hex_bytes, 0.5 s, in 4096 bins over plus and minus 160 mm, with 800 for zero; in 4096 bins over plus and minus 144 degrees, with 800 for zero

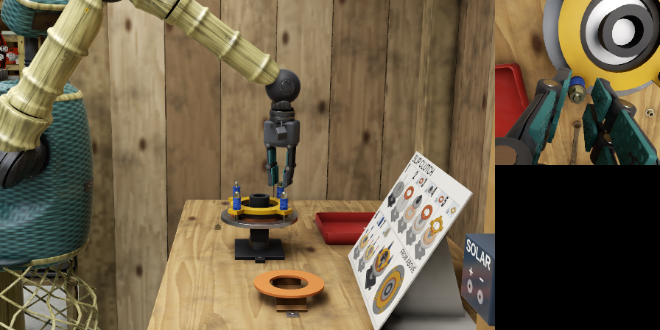R 87 338 1583, -1 100 0, -93 -1 36, 25. Base. Camera 512, 0 19 98, 100 -1 0

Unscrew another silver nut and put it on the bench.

8008008007FF7FF805FFF800800800
